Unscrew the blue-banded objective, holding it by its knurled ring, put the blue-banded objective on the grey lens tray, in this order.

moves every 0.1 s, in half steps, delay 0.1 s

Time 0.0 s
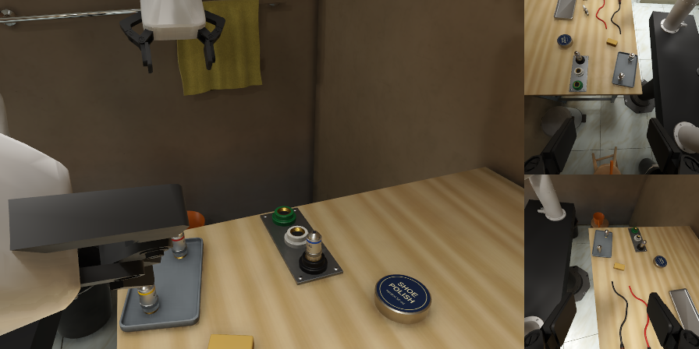C529 R474533289501569573598486513089e368495230 L466540417514579440404495472089e356480424

hold
L507504492504504493500
L519510481513508481500
L537520464527516463500
L554526453542522444500
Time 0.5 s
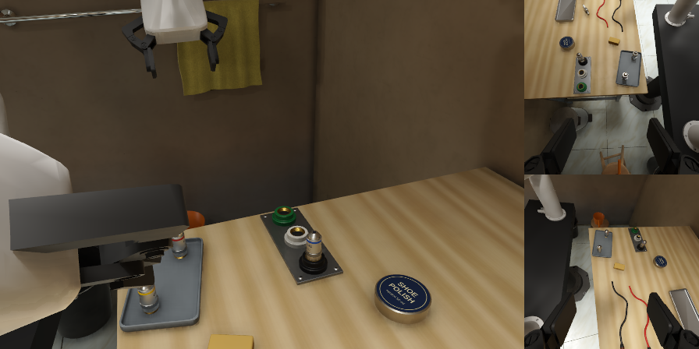C529 R474533289501569573598486513089e368495230 L469541415518581445403506476089e355480424

L564534441553528436500
L570534437560530434500
L571534433560530440500
L572534429557534450500
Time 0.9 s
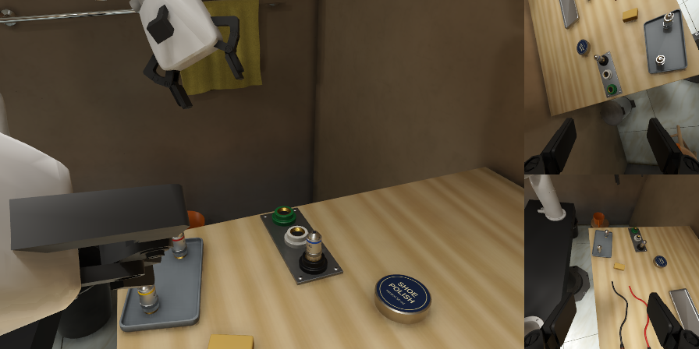C529 R474533289501569573598486513089e368495230 L483548403546583469413550506089e351482424

L571536427550538464500
L571538427541542478500
L569540426536546493500
L568546430537546508500
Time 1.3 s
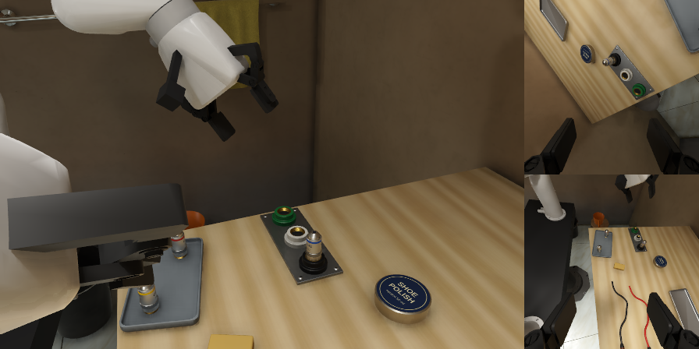C529 R474533289501569573598486513089e368495230 L497555388556580481433558547089e364478419

L563550431540548520500
L561556432539550528500
L555562443535552533500
L548568446530554536500
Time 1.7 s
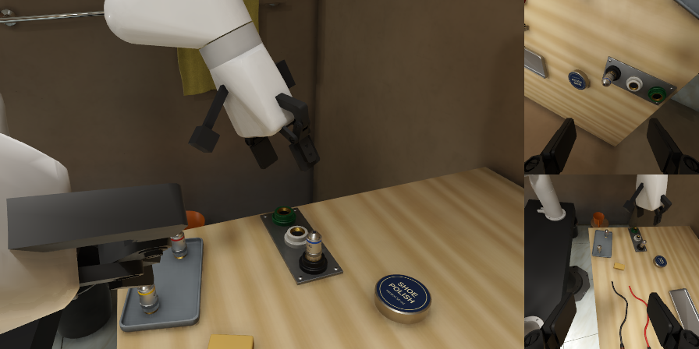C529 R474533289501569573598486512089e368495230 L508565376540590487447535577089e388478409

L537568460526554536500
L526564473523554537500
L514554484517546531500
L507544492509534522500
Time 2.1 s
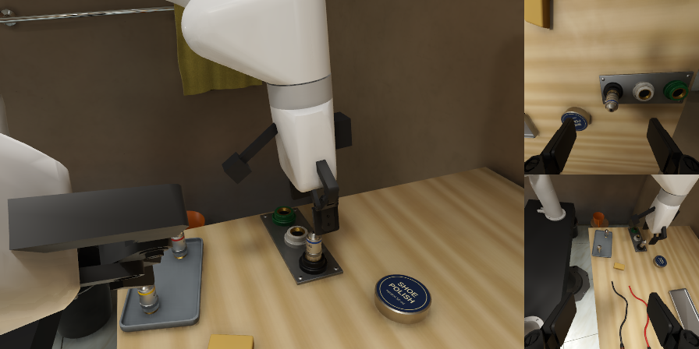C529 R474533289501569573598486512089e368495230 L516580366508600497481504598089e411488399

L503528497504520512500
hold
L501500498
hold
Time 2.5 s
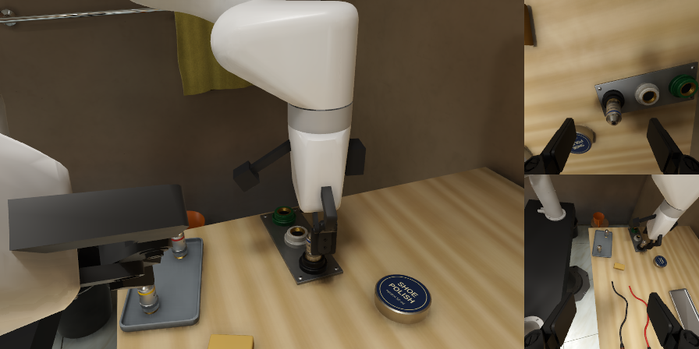C529 R474533289501569573598486513089e368495230 L517585365500600500493500600089e419494397

hold
L499520504500510500460
L498538506500520500460
L498546506501524503460
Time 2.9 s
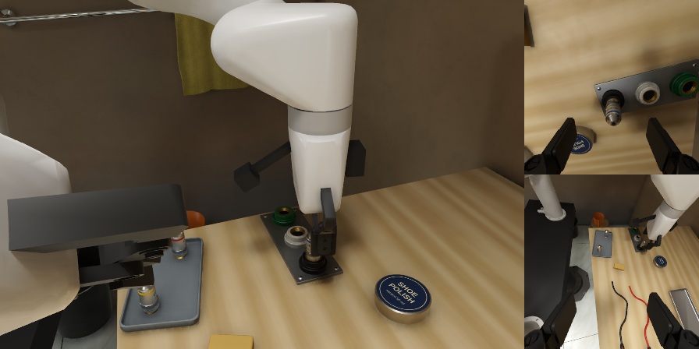C529 R474533289501569573598486513089e368495230 L517587366501600500498500600083e419494397

L499534502500522500462
L501516498498514499500
L498508499500506500500
hold
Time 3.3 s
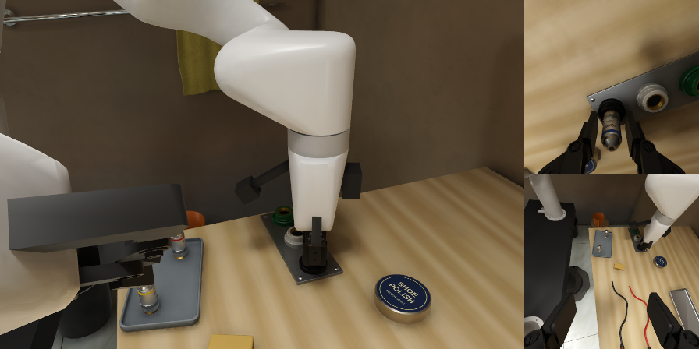C529 R474533289501569573598486513089e368495230 L517594366500600500510500599038e422496398

hold
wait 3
L498498499
hold
hold
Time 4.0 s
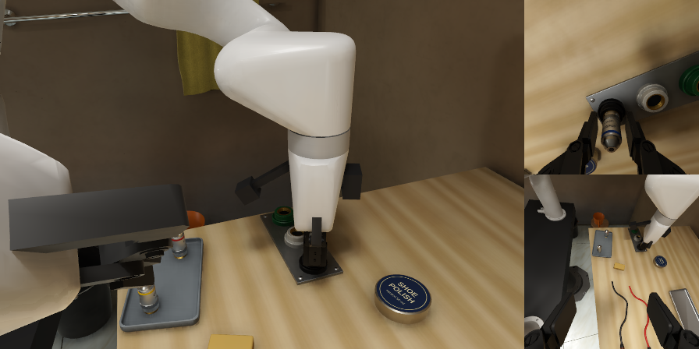C529 R474533289501569573598486513089e368495230 L517594366500600500511500599038e422496398

hold
L500502500500500500462
hold
hold
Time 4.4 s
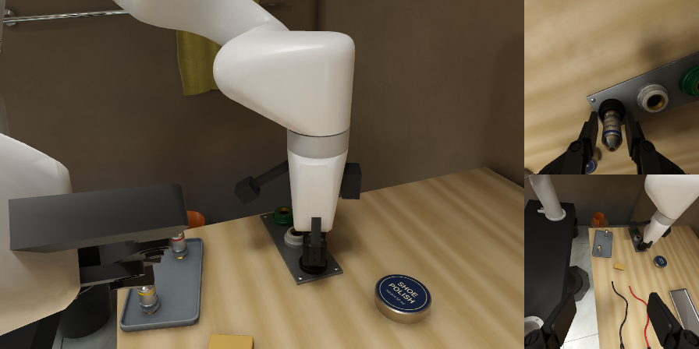C529 R474533289501569573598486513089e368495230 L517593366500600500511500599032e421495398

hold
L500500500500494500500
L500498500500468500500
L500498500500438500500
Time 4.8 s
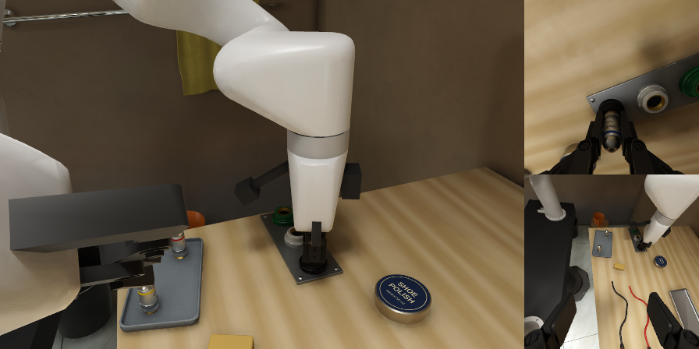C529 R474533289501569573598486513089e368495230 L517594366500600500509500600023e421495397

L500498500500410500500
L501498498500394500500
L501498498500386500500e493502477
L501498498500384500500e491502476
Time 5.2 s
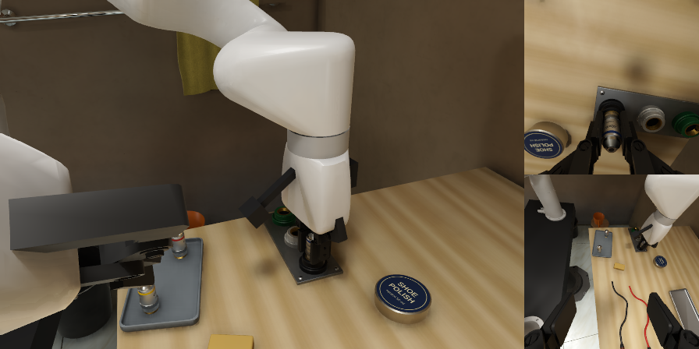C529 R474533289501569573598486513089e368495230 L517594366500600500444500583023e421496395

L501498498500384500500e492502478
L501498498500386500500e494502481
L501498498500384500500e494502481
L501498498500384500500e494504479
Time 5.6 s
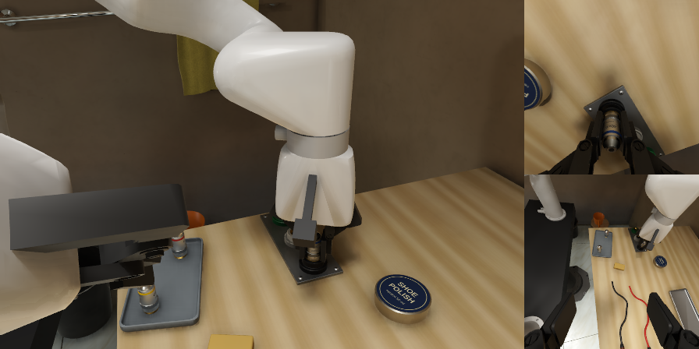C529 R474533289501569573598486513089e368495230 L517593366500600500401500515023e419496391

L501498498500384500500e494504479
L501498498500384500500e494504479
L503498499500386500500e494506479
L503498499500384500500e494506479
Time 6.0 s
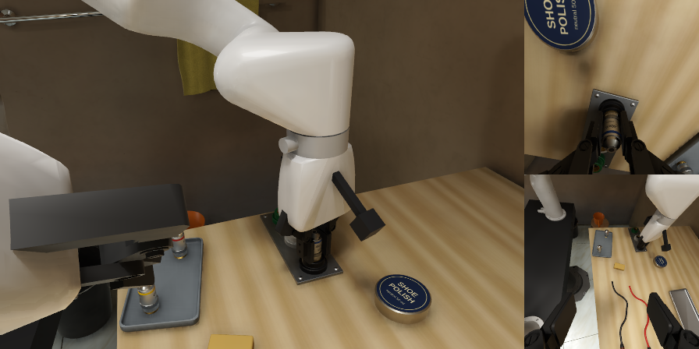C529 R474533289501569573598486513089e368495230 L516593366500600500417500445023e418497387

L503498499500386500500e494506479
L503498499500384500500e492508478
L503498499500384500500e493508477
L503498499500384500500e493508477
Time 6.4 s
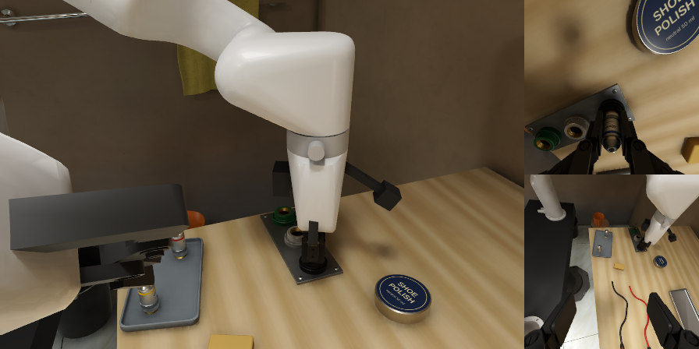C529 R474533289501569573598486513089e368495230 L516593366500600500495500400023e417498382

L503498499500386500500e492510478
L503498499500384500500e493510477
L503498499500384500500
L502498501500382500500
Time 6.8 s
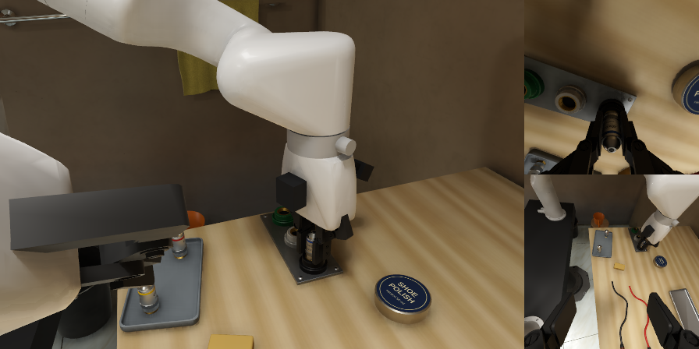C529 R474533289501569573598486513089e368495230 L516593366500600500571500429023e415500377

L502496501500384500500
L502496501500384500500
L502496501500384500500e493516472
L502494501500384500500
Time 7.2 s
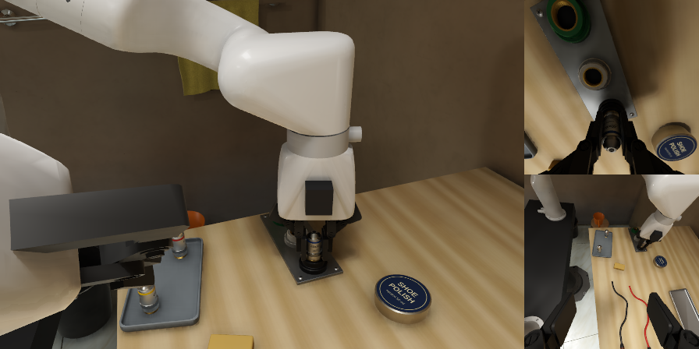C529 R474533289501569573598486513089e368495230 L517593366500600499600500505023e414502373

L502494501502386501500
L502492501502386501500
L500492500500384500500
L500492500500386500500e495520477
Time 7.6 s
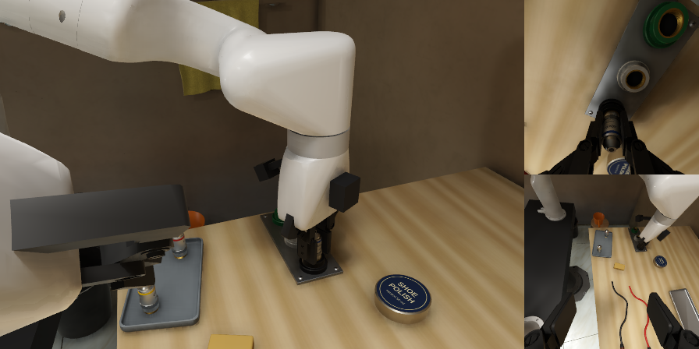C529 R474533289501569573598486513089e368495230 L517593366500600500563500577023e413506368

L500492500500400500500
L500492500500420500500
L500492500500452500500
hold
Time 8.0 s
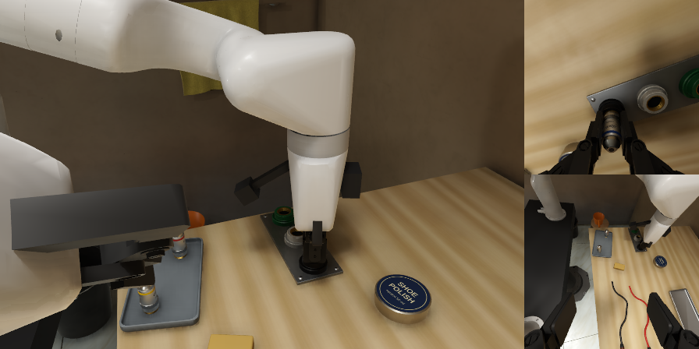C529 R474533289501569573598486513089e368495230 L517593366500600500503500600023e412510364

hold
hold
L501492498500500500512
hold
hold
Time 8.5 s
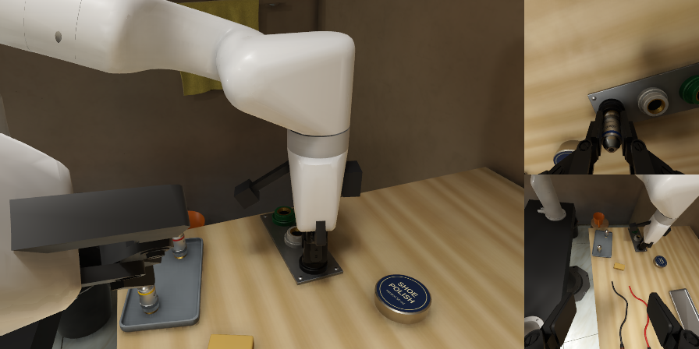C529 R474533289501569573598486513089e368495230 L517593366500600500500500600023e412510364

hold
L497508501499516502500
L499502502500546500500
L499502502500576500500
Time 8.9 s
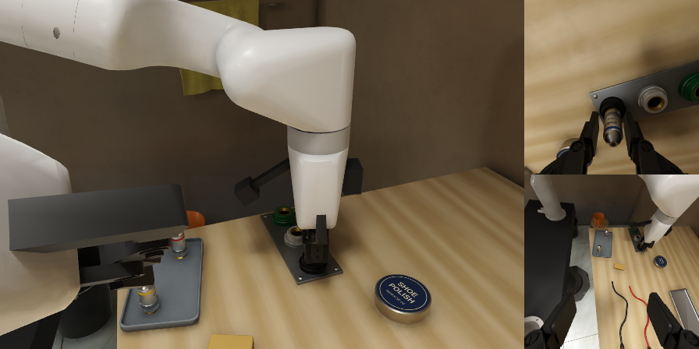C529 R474533289501569573598486513089e368495230 L517592366500600500504500600035e412510364

L498502499500598500500
L499504502500610500500e503486516
L499502502501616498500
L498500499500618500500
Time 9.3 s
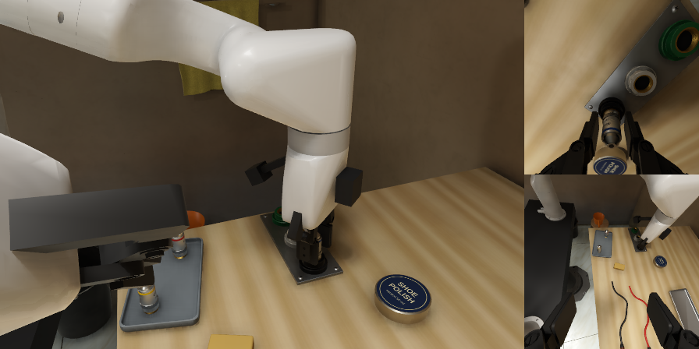C529 R474533289501569573598486513089e368495230 L517593366500600500563500577035e413506368

L501498498500616500500
L502500501500616500500
L501500498501616498500e504486520
L500500500500614500500e502488518
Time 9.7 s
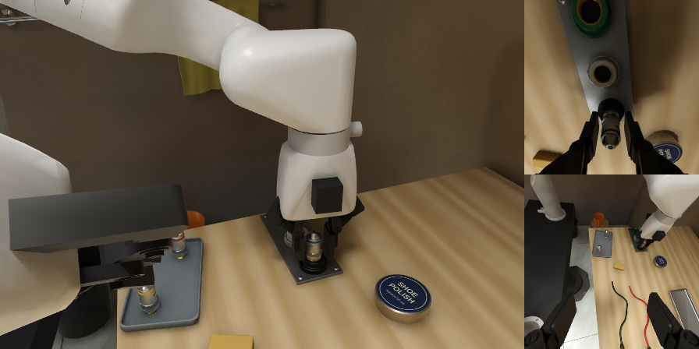C529 R474533289501569573598486513089e368495230 L517593366500600500599500515035e414503373

L498500499500616500500e504488520
L501500503500616500500e505488523
L500502500500616500500e505488523
L500502500500616500500e505488523
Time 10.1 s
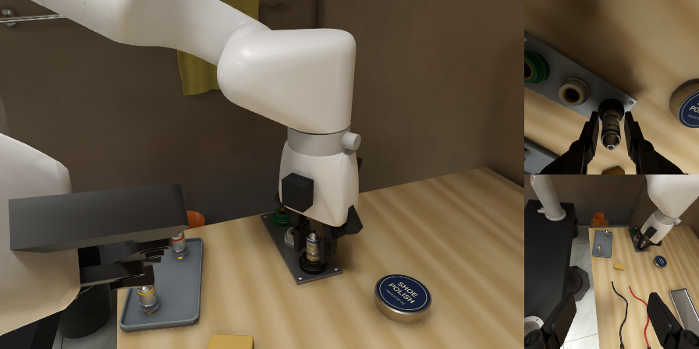C529 R474533289501569573598486513089e368495230 L517593366500600500570500429035e415500377

L499500502500614500500e505488523
L500498500498614499500e505490523
L500502500500614500500
L500502500500616500500
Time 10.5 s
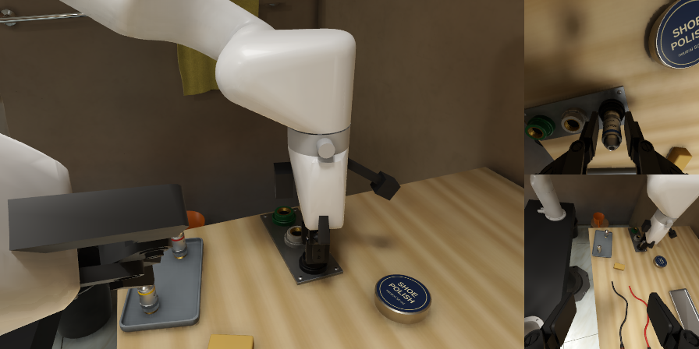C529 R474533289501569573598486513089e368495230 L517593366500600500495500400035e416498381

L500500500500616500500
L500500500500616500500
L500500500500616500500
L500500500500616500500e505496516
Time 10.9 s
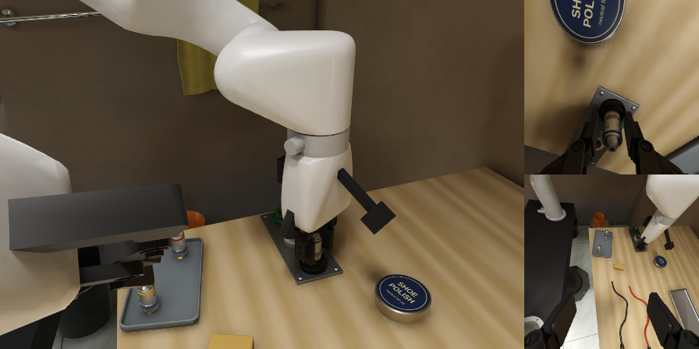C529 R474533289501569573598486513089e368495230 L517593366500600500422500437035e418497386

L499500502500616500500e505496516
L499500497498616499500e504496518
L500500500500616500500e506498519
L499502502500616500500e506498519
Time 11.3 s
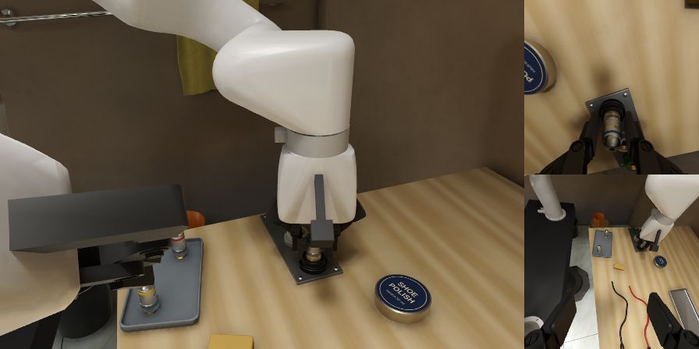C529 R474533289501569573598486513089e368495230 L517593366500600500401500515035e419496390

L500500500500614500500
L501500503500616500500
L500502500500616500500
L501502498500606500500
